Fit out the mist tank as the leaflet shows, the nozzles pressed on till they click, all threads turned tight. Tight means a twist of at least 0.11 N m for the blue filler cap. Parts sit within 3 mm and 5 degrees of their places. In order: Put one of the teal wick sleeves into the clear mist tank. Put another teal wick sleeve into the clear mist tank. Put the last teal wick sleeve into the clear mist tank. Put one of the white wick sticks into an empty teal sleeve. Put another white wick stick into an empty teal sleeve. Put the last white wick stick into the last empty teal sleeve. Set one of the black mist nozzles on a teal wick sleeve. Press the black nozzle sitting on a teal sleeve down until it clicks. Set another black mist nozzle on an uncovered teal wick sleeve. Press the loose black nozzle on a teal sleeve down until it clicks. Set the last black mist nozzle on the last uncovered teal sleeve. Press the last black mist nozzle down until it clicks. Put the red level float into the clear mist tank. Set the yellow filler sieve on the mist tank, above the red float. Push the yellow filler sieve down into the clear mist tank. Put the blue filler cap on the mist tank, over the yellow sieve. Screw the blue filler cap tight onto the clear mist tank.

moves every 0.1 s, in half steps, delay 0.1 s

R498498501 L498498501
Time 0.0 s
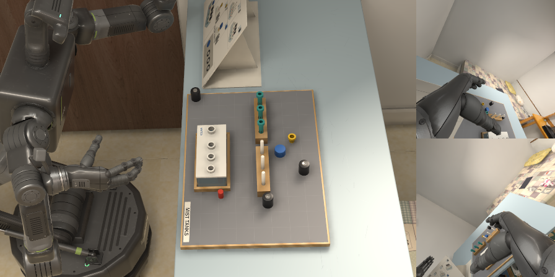C551 R428822502552512585583514447096t515488623i521606624m504606625r487607622l472604602e370891470 L488820643513524404401494486096t515512623i521394624m504394625r487393622l472396602e432882694

R496490501 L496488501e495492504
R491472502499500498500e483476498 L491470502499500498500e487472510
R490454503e473456498 L490452503e480452513
R492446503e469448499 L492448503e477444513
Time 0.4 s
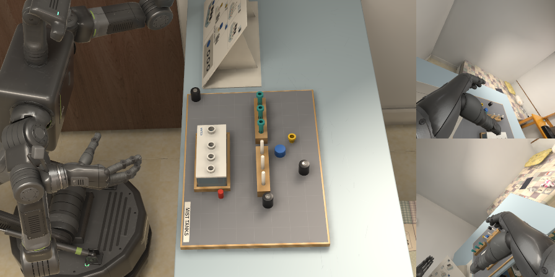C551 R427818502552512584584513447096t515488623i521606624m504606625r487607622l472604602e368888469 L487816643513524404401495486096t515512623i521394624m504394625r487393622l472396602e431879694

R498452501e473450501 L498452504e479446509
R506464501e475460504 L504466502e479454506
R508482501501500502500e481476505 L508486501501500502500e481474505
R506496501e488492504 L507500499e491490505
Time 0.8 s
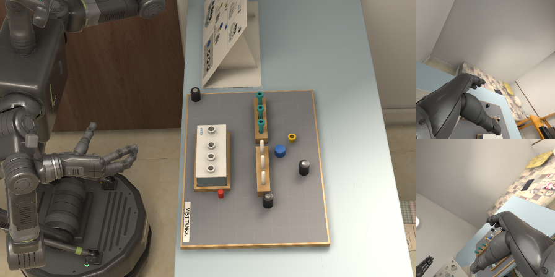C551 R427810502552512585584513447096t515488623i521606624m504606625r487607622l472604602e363878469 L487807643513524404401495486096t515512623i521394624m504394625r487393622l472396602e427868696

hold
hold
R497494502
hold
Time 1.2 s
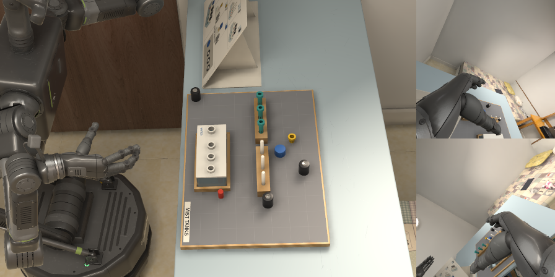C551 R428810502552512585584514447096t515488623i521606624m504606625r487607622l472604602e361877470 L488808643512524404401494486096t515512623i521394624m504394625r487393622l472396602e426867697

B501500501
R497496502 B509500510
B522500524
B533500536
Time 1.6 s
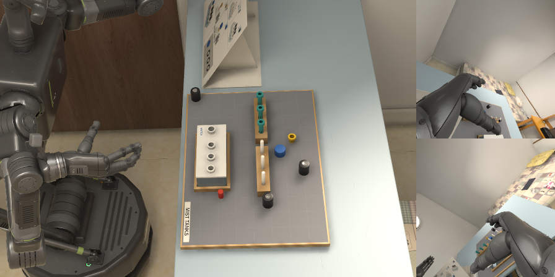C551 R431809504550512586585513448096t515488623i521606624m504606625r487607622l472604602e364877470 L488807646515524404401495484096t515512623i521394624m504394625r487393622l472396602e426867698

B534500536
B525499526
L490494503
hold
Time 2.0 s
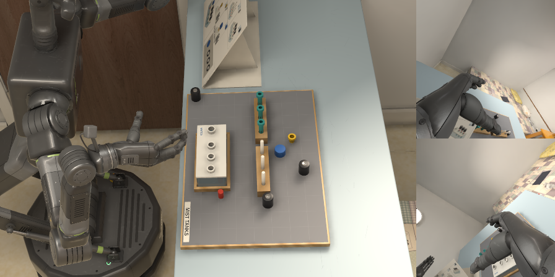C551 R456811512542513590589514456096t515488623i521606624m504606625r487607622l472604602e389877472 L500809658523524406403494475096t515512623i521394624m504394625r487393622l472396602e429867704

hold
hold
hold
hold
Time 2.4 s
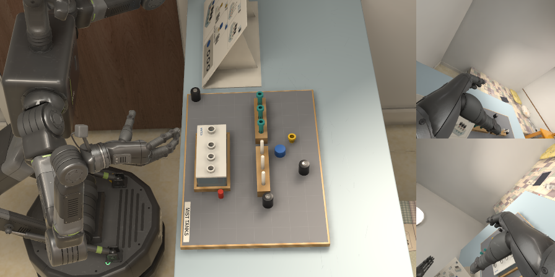C551 R451809511543512590589513456096t515488623i521606624m504606625r487607622l472604602e389877472 L495807658523524406403495475096t515512623i521394624m504394625r487393622l472396602e429867705

hold
hold
hold
hold
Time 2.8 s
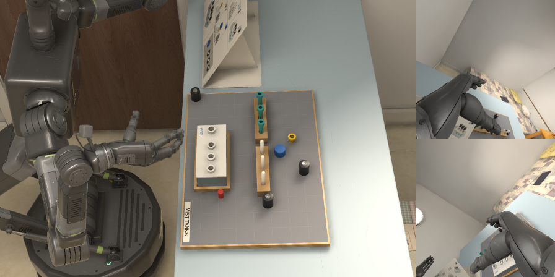C551 R452810511543512590589513456096t515488623i521606624m504606625r487607622l472604602e389877472 L497808658523524406403495475096t515512623i521394624m504394625r487393622l472396602e429867705

hold
hold
Ri501500500m501500500r500484501l500495502
Ri502500500r500456492l502471507
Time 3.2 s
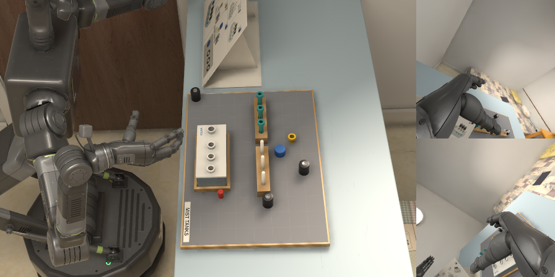C551 R452810511543512590589513456096t515488623i521606624m504606625r487606622l472604602e389877472 L497808658523524406403495475096t515512623i521394624m504394625r487393622l472396602e429867705

Rm502500500r502438465l506442491
Ri502500500r503451448l507441463
Rr503477457l505466455
Rr501496479l501493468
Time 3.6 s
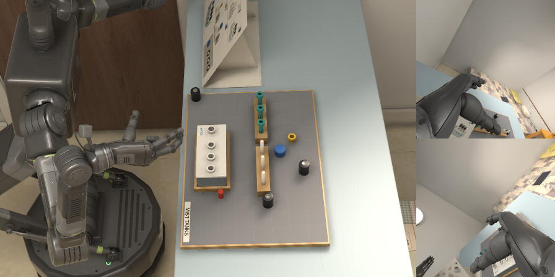C551 R452810511543512590589513456096t515488623i523605624m506606625r490540581l479540583e389877472 L497808658523524406403495475096t515512623i521394624m504394625r487393622l472396602e429867705

Rl500501487
Rr500501496l501500495
R498496504l500500497
R499494508504496499500r500500498l500500498
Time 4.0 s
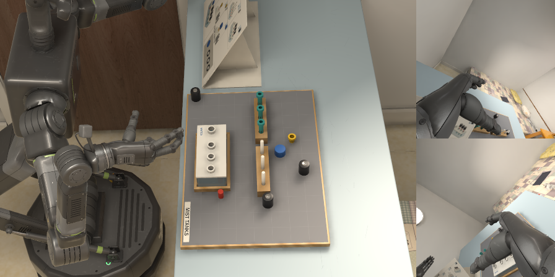C551 R452810511543512590589513456096t515488623i524605624m506606625r490540568l479539561e389877472 L497808658523524406403495475096t515512623i521394624m504394625r487393622l472396602e429867705

R499490518510490500500r500500499
R501486530517484499500
R502480542523478500500
R501476547528472501500e512504506
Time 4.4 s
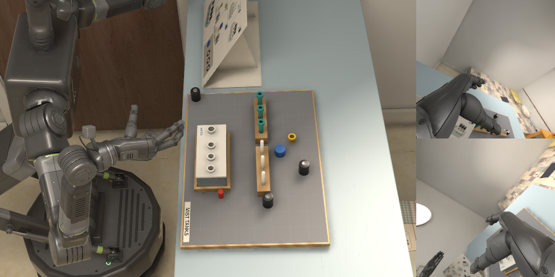C551 R453808516535504594592517465096t515488623i524605624m506606625r490540566l479539560e391877472 L497808658523524406403495475096t515512623i521394624m504394625r487393622l472396602e429867705

R498468552535468503500e515504506
R496462556544462504500e520506510
R494456558550458509500e526508510
R495450555557452514500e528508513
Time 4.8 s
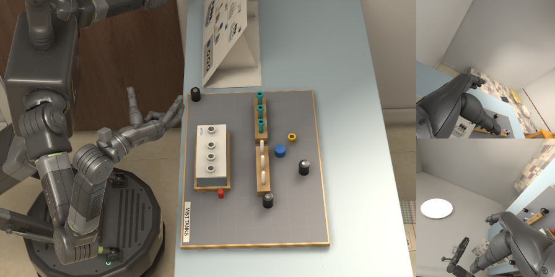C551 R451800527511478597597525495096t515488623i524605624m506606625r490540566l479539560e394878474 L497808658523524406403495475096t515512623i521394624m504394625r487393622l472396602e429867705

R497442548563450519500e531506514
R501438540569446527500e534506517
R511438527573444535500e536506517
R526440517577440544500e539502520
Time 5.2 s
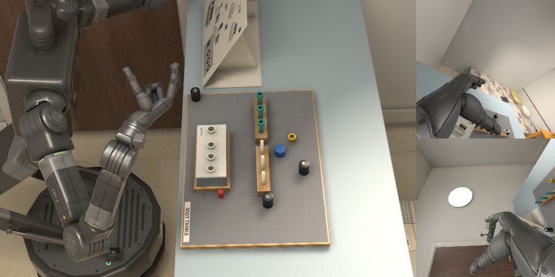C551 R451787535486437576584533543096t515488623i524605624m506606625r490540566l479539560e400879476 L497808658523524406403495475096t515512623i521394624m504394625r487393622l472396602e429867705

R546446510580438554500e542502521
R569458507579438565500e543498522
R593476509576438575500e544496524
R616498519575438583500e545492526
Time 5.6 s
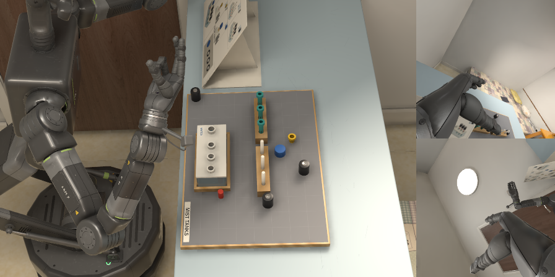C551 R463775536498403525542522588096t515488623i524605624m506606625r490540566l479539560e409879481 L497808658523524406403495475096t515512623i521394624m504394625r487393622l472396602e429867705

R634526532571440591500e545490526
R637552552562444596500e543484525
R623566574554446595500
R595566589543450588500
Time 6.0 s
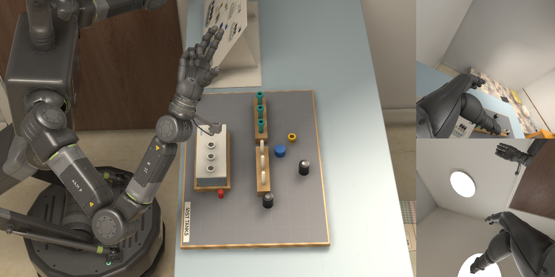C551 R493783543558419492497487599096t515488623i524605624m506606625r490540566l479539560e418877487 L497808658523524406403495475096t515512623i521394624m504394625r487393622l472396602e429867705

R566562598533452581500e540462515
R544556602525454574500e537458514
R527558606518456572500e533454513
R513560601511462570500e529448511
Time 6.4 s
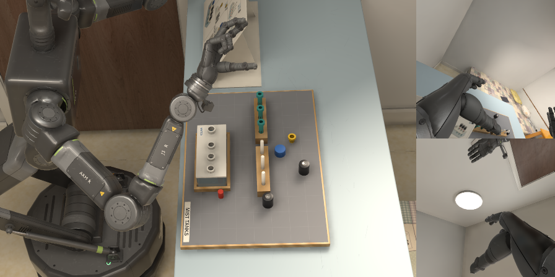C551 R508798564594465505480459589096t515488623i524605624m506606625r490540566l479539560e426870491 L497808658523524406403495475096t515512623i521394624m504394625r487393622l472396602e429867705

R510574597507468573500
R512586587500476578500
R515600575493486582500
R515606555484494581500
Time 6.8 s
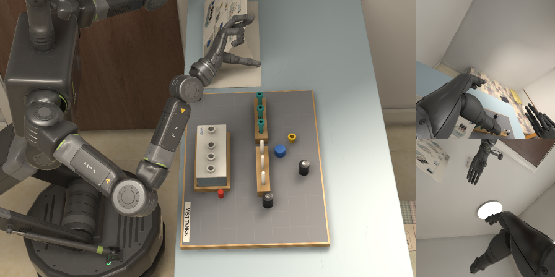C551 R511817584595518524489447584096t515488623i524605624m506606625r490540566l479539560e433860494 L497808658523524406403495475096t515512623i521394624m504394625r487393622l472396602e429867705

R511606537478500576500e528448526
R503596520475504568500e524450527
R493582508476506560500e521456527
R484568500476508554500e517460525
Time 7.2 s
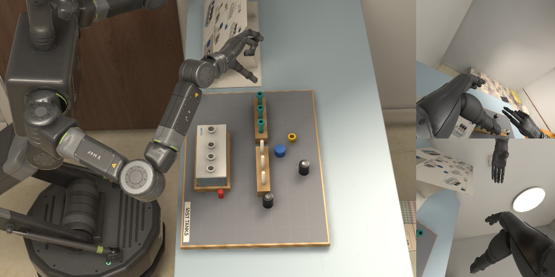C551 R512841591573566516514463592096t515488623i524605624m506606625r490540566l479539560e438850500 L497808658523524406403494475096t515512623i521394624m504394625r487393622l472396602e429867705

R481558495476506547500e516464523
R477544493478506540500e513466523
R477536490481504535500e510472520
R479524489484504528500e508476517
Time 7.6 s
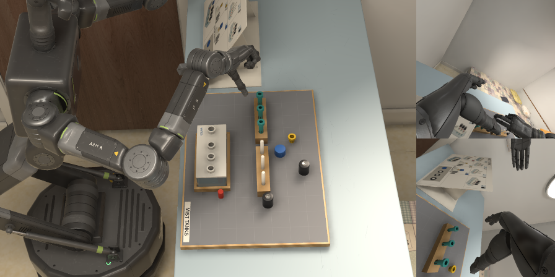C551 R507854590548588499527486595096t515488623i524605624m506606625r490540566l479539560e441842504 L497808658523524406403495475096t515512623i521394624m504394625r487393622l472396602e429867705

R481518489487504523500e507482515
R484512492490504516500e505486513
R488506494493502511500e503490508
hold
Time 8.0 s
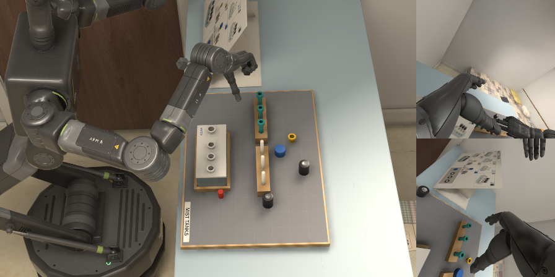C551 R503858588535593490531499595096t515488623i524605624m506606625r490540566l479539560e442838507 L497808658523524406403495475096t515512623i521394624m504394625r487393622l472396602e429867705

hold
hold
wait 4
R496496498
hold
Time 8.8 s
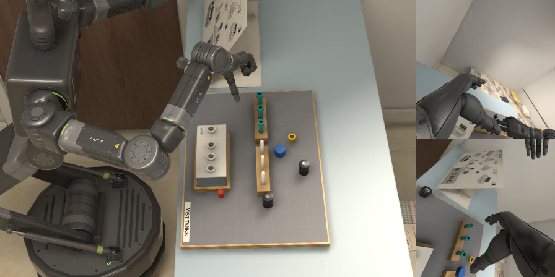C551 R503858587533594489531500595096t515488623i524605624m506606625r490540566l479539560e442837507 L497808658523524406403495475096t515512623i521394624m504394625r487393622l472396602e429867705

hold
hold
R502498503t500503501i500494501m500497500
R506500508t500508501i500489501m500492500
R506500511t500512501i500486501m500488500
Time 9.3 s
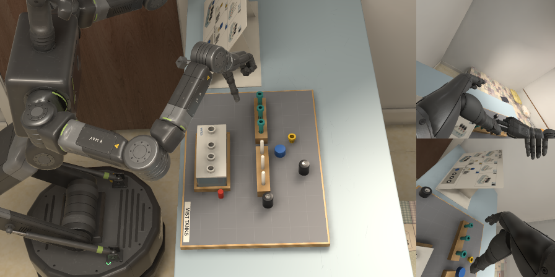C551 R503858588533594489531500595096t515488623i524604625m506606625r490540566l479539560e443837507 L497808658523524406403495475096t515512623i521394624m504394625r487393622l472396602e429867705

R506502511t500511500i500488500m500488500
R510510515t500511500i500489500m500488500
R512520519t500512500i500489500m500488500
R514524522t500514500i500489500m500488500
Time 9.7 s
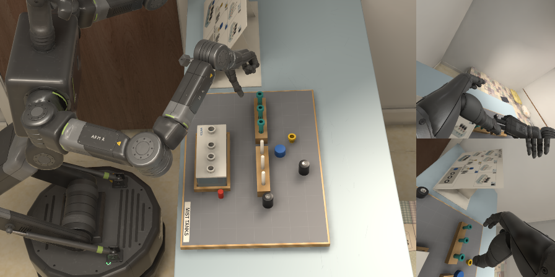C551 R505859590533594489531500595073t515502624i524587626m506591625r490540566l479539560e444837510 L497808658523524406403495475096t515512623i521394624m504394625r487393622l472396602e429867705

R514526522t500512500i500489500m500488500
R514530525t500511500i500495500m500488500
R514534525t500509500i500494500m500495500
R515534526t500502500m500495500
